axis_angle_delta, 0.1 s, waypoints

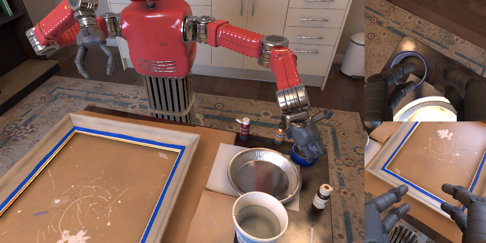R 558 -7 283, 46 27 -85, 51 -86 0, 55, tips 18 -36 147, 18 35 146, -18 35 147, -18 -36 146. L 547 698 75, -19 38 -91, 90 44 0, 31, tips 19 24 146, 18 -24 146, -18 -24 147, -18 24 146. Camera 1212 536 714, -71 -28 -64, -31 95 -7

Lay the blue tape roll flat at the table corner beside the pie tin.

right position: 0.0 0.1 0.1; rotation: 0.54 -0.81 -0.24 0.3; gripper: 5.5; thumb: 0.0 0.0 0.0; index: 0.0 0.0 0.0; middle: 0.0 0.1 0.0; ring: 0.0 0.0 0.0
left position: 0.4 -0.8 3.9; rotation: 0.47 -0.17 -0.87 0.3; gripper: 3.2; thumb: 0.0 0.0 0.0; index: 0.0 0.0 0.0; middle: 0.0 0.0 0.0; ring: 0.0 0.0 0.0
